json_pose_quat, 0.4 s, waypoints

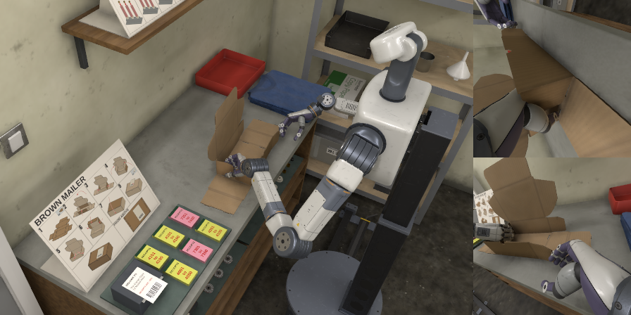R 409 -189 44, -8 78 -62, 99 10 -1, 43, tips 15 18 124, 21 76 125, 4 76 125, -12 77 121, -27 79 109. L 534 126 20, 73 21 -65, -10 97 21, 0, tips 17 -42 122, 21 -55 124, 4 -52 124, -12 -51 121, -28 -53 109. Base. Camera -47 1267 1346, 31 -65 -69, -88 -48 5
{"right": {"position": [0.409, -0.189, 0.044], "rotation": [0.327, -0.603, -0.667, -0.291], "gripper": 0.043, "thumb": [0.015, 0.018, 0.124], "index": [0.021, 0.076, 0.125], "middle": [0.004, 0.076, 0.125], "ring": [-0.012, 0.077, 0.121], "little": [-0.027, 0.079, 0.109]}, "left": {"position": [0.534, 0.126, 0.020], "rotation": [0.404, -0.005, 0.908, 0.116], "gripper": 0.000, "thumb": [0.017, -0.042, 0.122], "index": [0.021, -0.055, 0.124], "middle": [0.004, -0.052, 0.124], "ring": [-0.012, -0.051, 0.121], "little": [-0.028, -0.053, 0.109]}, "base": [0.000, 0.000, 0.000]}

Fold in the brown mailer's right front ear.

{"right": {"position": [0.466, -0.144, 0.044], "rotation": [0.329, -0.603, -0.665, -0.292], "gripper": 0.044, "little": [-0.028, 0.078, 0.109]}, "left": {"position": [0.534, 0.131, 0.005], "rotation": [0.416, -0.006, 0.902, 0.117], "thumb": [0.018, -0.062, 0.112], "index": [0.020, -0.043, 0.119], "middle": [0.005, -0.046, 0.121]}}
